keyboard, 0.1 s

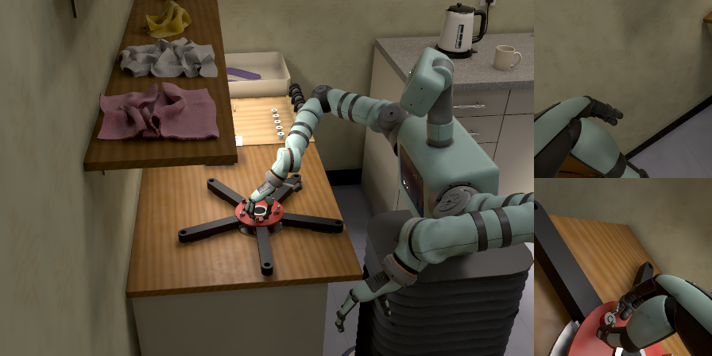R -23 1061 1453, -1 100 1, -94 0 -35, 24, tips 21 21 105, 18 57 105, 5 56 105. L 184 811 781, 0 100 0, 96 0 28, 81, tips 13 10 103, 18 -89 104, 3 -90 105. Base. Camera 1123, 0 54 84, 100 0 0

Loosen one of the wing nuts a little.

R> x19 thumb 1 2 0 middle 0 -1 0
